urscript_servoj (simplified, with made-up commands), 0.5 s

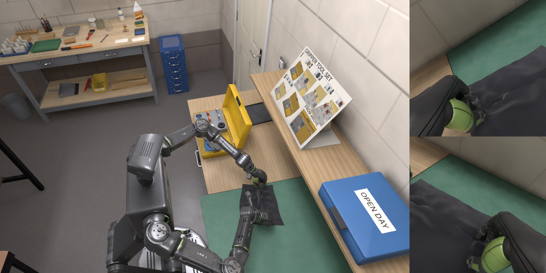R joints 71 34 -90 95 41 -61 85, 559 -88 21, -1 22 -97, 99 -12 -4, 19, tips 15 23 125, 16 70 126, 6 43 74, -10 40 66, -22 39 59. L joints 86 31 -109 81 65 -38 64, 601 99 28, -7 -21 -97, -99 13 4, 0, tips 16 -40 123, 16 -55 124, 7 -44 65, -10 -43 58, -21 -41 52. Torso joints 394. Base. Camera 207 -699 1397, 8 68 -73, 98 -18 -6
right: servoj([1.2442, 0.5911, -1.5700, 1.6522, 0.7085, -1.0561, 1.4798])
right: rq_move(206)
right: set_thumb([0.015, 0.023, 0.125])
right: set_index([0.016, 0.070, 0.126])
right: set_middle([0.006, 0.043, 0.074])
right: set_ring([-0.010, 0.040, 0.066])
right: set_little([-0.022, 0.039, 0.059])
left: servoj([1.5032, 0.5421, -1.9011, 1.4130, 1.1264, -0.6579, 1.1094])
left: rq_move(255)
left: set_thumb([0.016, -0.040, 0.123])
left: set_index([0.016, -0.055, 0.124])
left: set_middle([0.007, -0.044, 0.065])
left: set_ring([-0.010, -0.043, 0.058])
left: set_little([-0.021, -0.041, 0.052])
set_torso([0.394])
set_base([0.000, 0.000, 0.0000])

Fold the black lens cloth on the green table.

right: servoj([1.2390, 0.6039, -1.5686, 1.6935, 0.6805, -1.0761, 1.5053])
right: rq_move(174)
right: set_thumb([0.015, 0.015, 0.125])
right: set_index([0.015, 0.078, 0.126])
right: set_middle([0.006, 0.044, 0.074])
right: set_little([-0.022, 0.039, 0.060])
left: servoj([1.5119, 0.5465, -1.8970, 1.4188, 1.1373, -0.6655, 1.1010])
left: set_thumb([0.016, -0.042, 0.122])
left: set_index([0.017, -0.052, 0.123])
left: set_middle([0.006, -0.044, 0.065])
left: set_little([-0.021, -0.042, 0.052])
